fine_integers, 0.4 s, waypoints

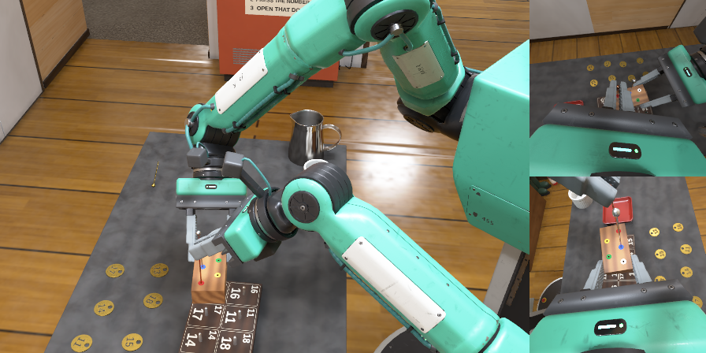R 540 -352 155, 51 49 -70, 69 -72 0, 49. L 592 -309 236, 36 -68 -64, -92 -37 -12, 6. Camera 966 166 830, -57 -54 -61, -69 72 1
54014,-35196,15489,-24710,-9915,-10277,4918,59178,-30936,23567,20713,-14851,10633,636

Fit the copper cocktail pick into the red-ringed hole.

54013,-35183,15549,-24683,-9914,-10318,3967,59116,-30914,23544,20722,-14855,10615,1636
